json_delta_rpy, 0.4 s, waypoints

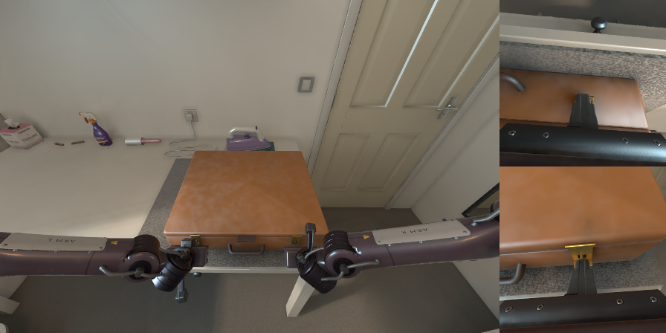R 446 -157 81, 64 0 -77, 0 -100 0, 0. L 449 180 82, 64 -1 -77, 1 100 0, 0. Base. Head 0 40. Camera 139 0 705, 76 0 -65, 0 -100 0

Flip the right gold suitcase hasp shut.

{"right": {"position": {"x": 5.3, "y": 0.2, "z": -0.4}, "rotation": {"roll": 0.0, "pitch": -0.1, "yaw": 0.0}}, "left": {"position": {"x": 5.7, "y": 0.1, "z": -0.4}, "rotation": {"roll": -0.1, "pitch": 0.0, "yaw": 0.0}, "grip": 0.03}, "base": {"forward": -0.2, "left": 0.0, "turn_left": 0.0}}
